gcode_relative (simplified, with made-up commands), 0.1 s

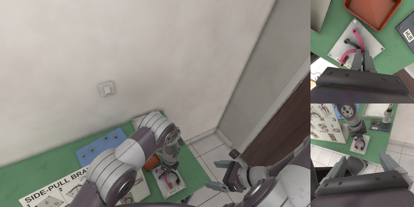R 266 -234 256, 36 55 -75, 79 -61 -8, 94. L 365 -68 50, -1 1 -100, 85 -52 -1, 11. Base. Camera 23 -1 891, 72 1 -70, 1 -100 0

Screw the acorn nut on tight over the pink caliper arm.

T2 G91 G1 X0.4 Y-0.1 Z-0.3 A-0.1 B0.0 C-11.8 S0.0
